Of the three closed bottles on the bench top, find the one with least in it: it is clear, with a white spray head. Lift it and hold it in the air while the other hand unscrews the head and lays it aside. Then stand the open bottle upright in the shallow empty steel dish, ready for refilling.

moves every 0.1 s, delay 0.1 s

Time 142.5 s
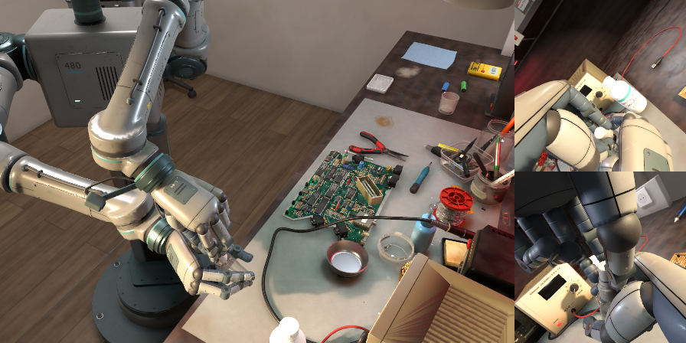C540 R495645360597522505505500400026t515527622i524568623m506567623r491532579l482532567e369625415 L482635359530595499424525560009t516465621i524443622m506440622r492470572l484470563e469556451

Rt500501500 Lt502484494i499508497m500508497r500501496l500501496
Rr500501502l500500502
Lm500507498r500501496l500500498
Lt501487495i498506498m500506498r500501496l501499498
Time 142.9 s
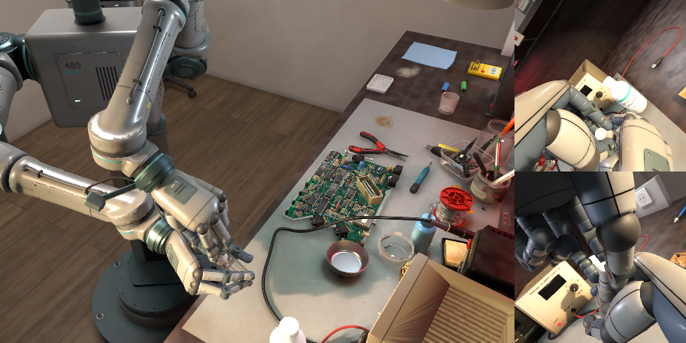C540 R495645360597522505505500400025t515527622i524567623m506567623r491532581l482532570e369625415 L482635359530595499424525560009t516465621i524443621m506440622r492472568l483470559e469556451

Rr500500499 Lr500500496
hold
Lr500500497l500499499
Rr501499499
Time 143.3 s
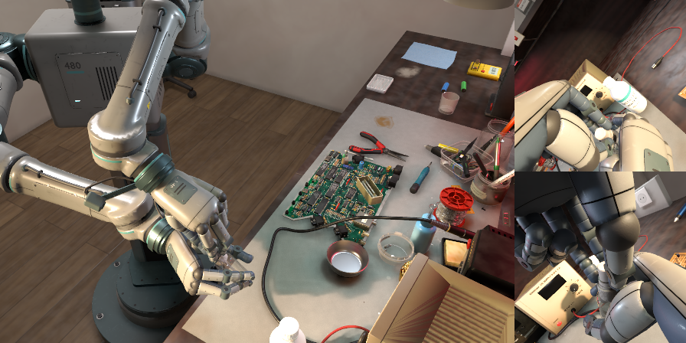C540 R495645360597522505505500400025t515528622i524567623m506567623r491532580l482532570e369625415 L482635359530595499424525560009t515465621i523443622m506439622r492472565l484469557e469556451

hold
Rt500495500i500505500m500505500r501499498
Rt500488500i500513500m500513500r500499499
Rt500488500
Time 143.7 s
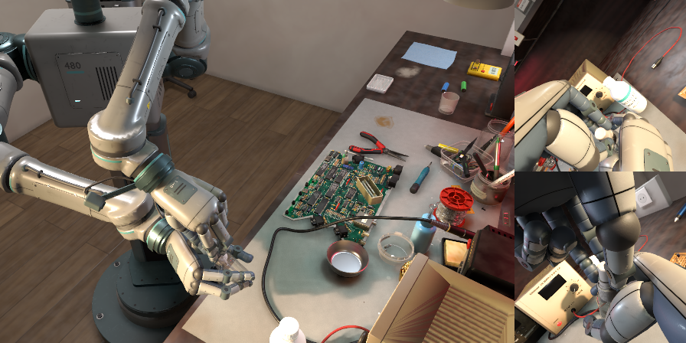C540 R495645360597522505505500400034t515523622i524572623m506572623r492531578l482532570e369625415 L482635359530595499424525560009t515465621i523443622m506439622r492472564l483469556e469556451

hold
hold
Rr500500499
L500500500500500501500
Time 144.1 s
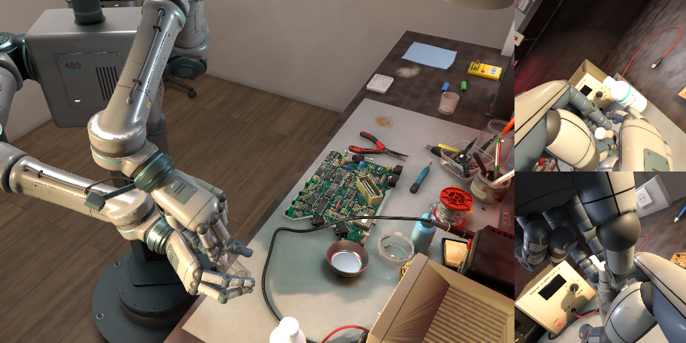C540 R495645360597522505505500400050t515515622i524580623m506580623r492531578l482532570e369625415 L482635359530595499424525560009t515465621i523443622m506439622r492472564l483469556e469556451

L503499499501501504500
L506498498503502508500
Rr499500500 L508498498503502511500
L508498498503502512500
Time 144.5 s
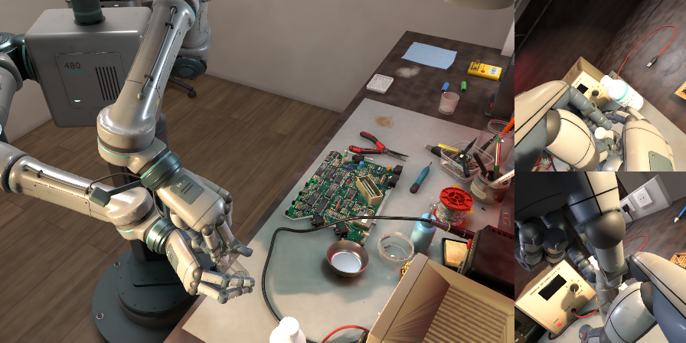C540 R495645360597522505505500400050t515515622i524580623m506580623r491531578l482532570e369625415 L483634359520598502423515562009t515465621i523443622m506440622r492472564l483469556e476557452

L508497498504502512500
R499500500 L508497498504502512500
R493501500 L508498498503502511500
R486501500 L508498498503502511500
